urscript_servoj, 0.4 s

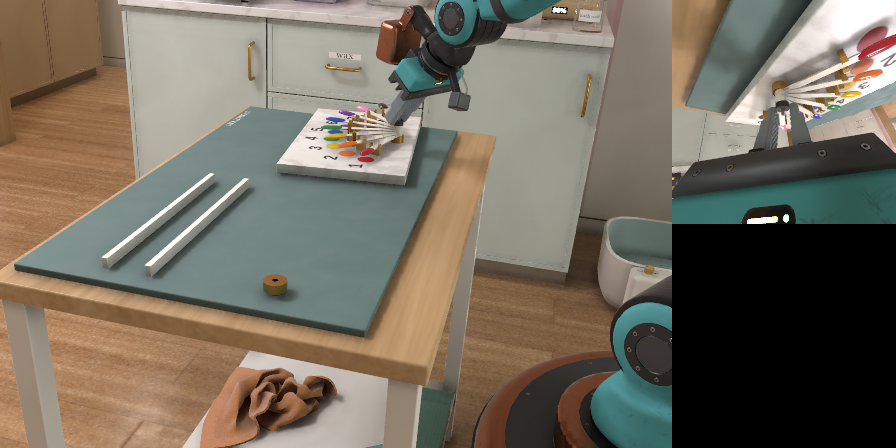R joints 32 -13 135 0 22 0, 513 -279 795, 50 -31 -81, 52 85 0, 17. Camera 254 881 1138, 27 -87 -42, -95 -31 4
servoj([0.5521, -0.2293, 2.3595, 0.0032, 0.3771, -0.0029])
rq_move(216)

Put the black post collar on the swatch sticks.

servoj([0.5531, -0.2291, 2.3609, 0.0044, 0.3763, -0.0049])
rq_move(181)
